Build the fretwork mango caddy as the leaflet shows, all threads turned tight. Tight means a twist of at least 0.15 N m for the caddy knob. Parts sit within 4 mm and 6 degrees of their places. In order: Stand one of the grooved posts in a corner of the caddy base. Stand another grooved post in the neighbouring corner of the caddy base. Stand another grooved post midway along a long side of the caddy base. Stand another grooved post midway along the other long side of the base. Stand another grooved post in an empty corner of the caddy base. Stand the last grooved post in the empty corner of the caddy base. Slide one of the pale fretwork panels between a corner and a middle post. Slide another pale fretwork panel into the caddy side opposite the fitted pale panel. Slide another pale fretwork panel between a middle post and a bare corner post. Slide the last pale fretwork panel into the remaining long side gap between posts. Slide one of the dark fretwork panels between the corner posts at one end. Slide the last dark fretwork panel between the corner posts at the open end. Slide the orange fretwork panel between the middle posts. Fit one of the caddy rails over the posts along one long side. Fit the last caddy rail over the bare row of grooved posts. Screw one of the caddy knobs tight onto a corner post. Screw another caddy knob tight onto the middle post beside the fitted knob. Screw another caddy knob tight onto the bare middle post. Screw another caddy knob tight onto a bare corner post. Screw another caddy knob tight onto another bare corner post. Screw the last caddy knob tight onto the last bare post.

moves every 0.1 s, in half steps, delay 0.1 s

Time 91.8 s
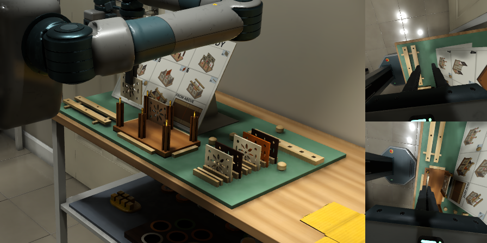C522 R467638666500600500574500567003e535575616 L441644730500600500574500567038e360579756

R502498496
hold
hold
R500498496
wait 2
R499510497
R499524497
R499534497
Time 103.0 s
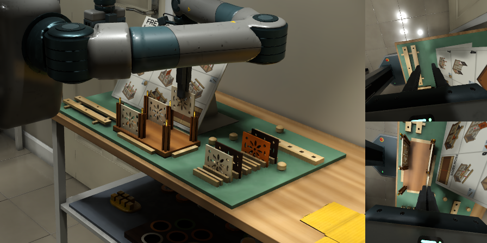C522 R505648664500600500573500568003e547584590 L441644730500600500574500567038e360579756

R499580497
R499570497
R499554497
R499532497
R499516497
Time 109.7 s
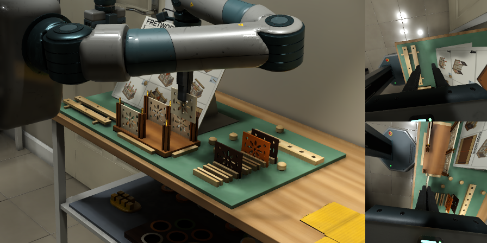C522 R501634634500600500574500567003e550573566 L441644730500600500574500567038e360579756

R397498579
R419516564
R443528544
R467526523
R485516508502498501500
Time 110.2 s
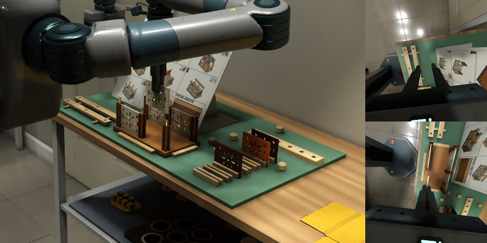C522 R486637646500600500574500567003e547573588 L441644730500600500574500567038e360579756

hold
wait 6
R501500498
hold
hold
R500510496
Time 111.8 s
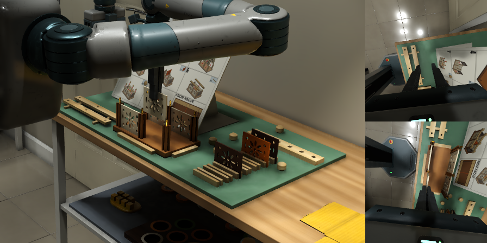C522 R486642646500600500574500568003e547577588 L441644730500600500574500567038e360579756

R498548499
R498564499e500540504
R499576497
R499580497
R499568497
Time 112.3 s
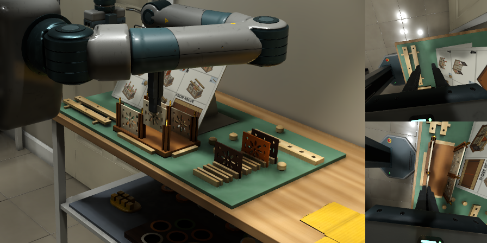C522 R486653646500600500574500568003e548583589 L441644730500600500574500567038e360579756

R499554497
R499534497
hold
hold
hold
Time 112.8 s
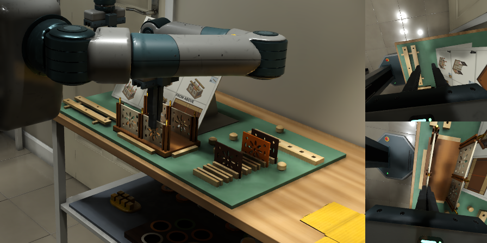C522 R486663646500600500574500568003e548591589 L441644730500600500574500567038e360579756

hold
R501500498500500500517
hold
hold
hold
R499486497
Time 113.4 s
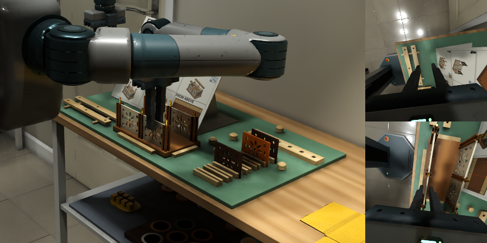C522 R486663646500600500574500568020e548591589 L441644730500600500574500567038e360579756

R499464497
R505440494
R516418486
R539416473
R566428456e515452411
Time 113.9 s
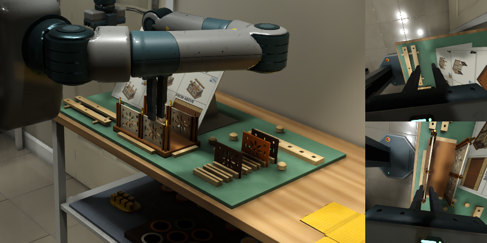C522 R488652645500600500574500568020e548584585 L441644730500600500574500567038e360579756

R592450440 Le502504501
R609472431
R615492427
R616506425e502512359
R616518425498502499500e496518365
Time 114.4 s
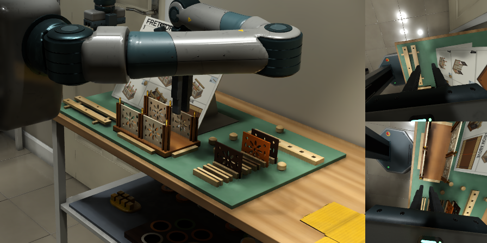C522 R508647633499600500574500568020e551581559 L441644730500600500574500567038e360579756

R616526425e490516373
R612534428
R608538432
R592540440
R573540452
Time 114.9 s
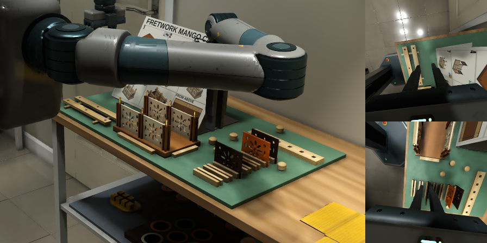C522 R528652620499600500574501567020e549584540 L441644730500600500574500567038e360579756

R548532469
R527520483
hold
hold
hold
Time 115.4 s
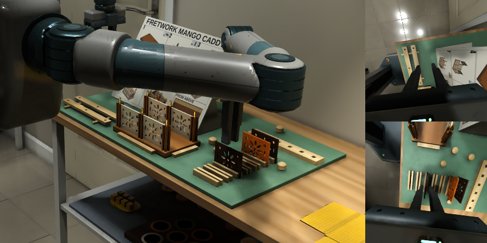C522 R536658615500600500574501567020e547587531 L441644730500600500574500567038e360579756

hold
hold
hold
R496496500
hold
hold
R497498501
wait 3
R498520499
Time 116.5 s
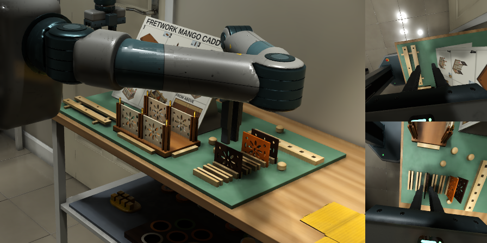C522 R536657615500600500574500567020e547587531 L441644730500600500574500567038e360579756

R498540499
R498552499500498500500
R498550499
R498536499
hold
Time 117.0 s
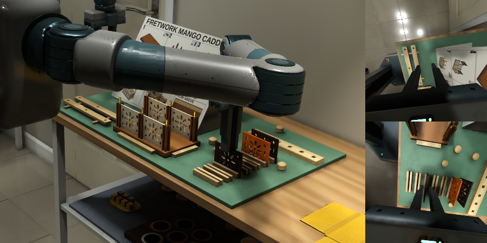C522 R536664615500600499574500568020e547590532 L441644730500600500574500567038e360579756

hold
R498500499503500499480
hold
hold
R498498499500500500500
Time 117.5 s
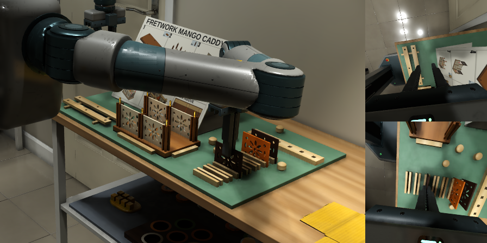C522 R536667615500600500573500568003e547592531 L441644730500600500574500567038e360579756

hold
hold
R498474499
R497446501500498500500
R489412508500482500500e505460512
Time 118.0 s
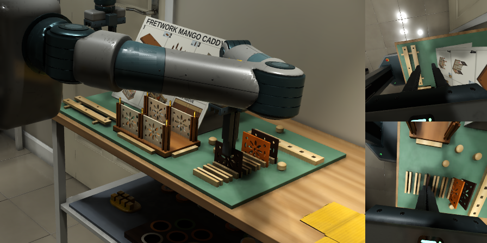C522 R536665615500600500574500568003e547591531 L441644730500600500574500567038e360579756

R476390519500466500500e507450529 Le502506501
R456386540500452500500e513448557
R437394560500446500500e516448585
R421410578498442499500
R409426588500442500500
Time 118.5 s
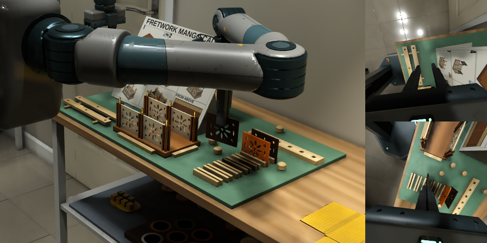C522 R528644624500600500551500586003e549581542 L441644730500600500574500567038e360580756

R402444596500442500500
R399456598500442500500
R395466601500442500500
R394474603500442500500e489478655
R392480602502442501500e478478653
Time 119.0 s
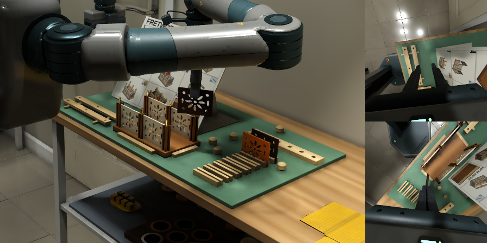C522 R511636641501600500518500598003e551576564 L441644730500600500574500567038e360580756

R394484603502444501500
R394490603502444501500
R393494604502442501500
R393500604502442501500
R394504603502442501500
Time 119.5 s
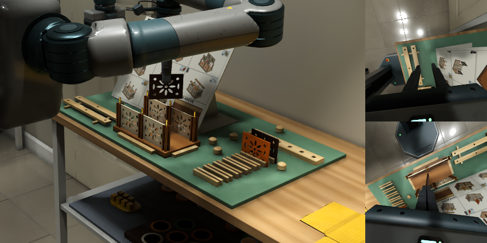C522 R488634664500600500475500597003e543573600 L441644730500600500574500567038e360580756

R396510599502442501500e436508631
R403514594502442501500
R419518577502442501500
R438520558502446501500
R462514534502460501500
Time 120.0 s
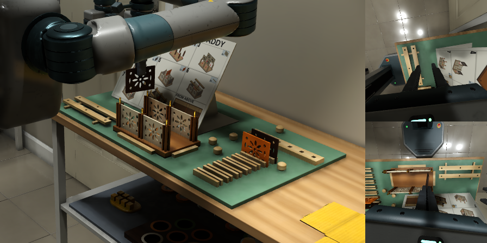C522 R472636681500600499443500582003e533574620 L440644730500600500574500567038e360580756

hold
hold
R498500499
hold
hold
hold
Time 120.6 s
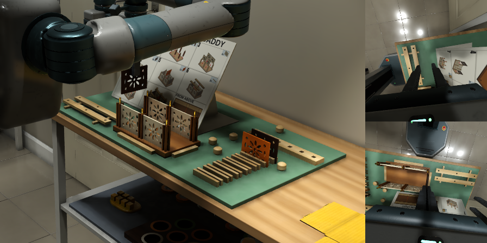C522 R468638685500600500432500573003e529576626 L441644730500600500574500567038e360580756

hold
R501498494
hold
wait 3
R500512496
R500524496499502497500
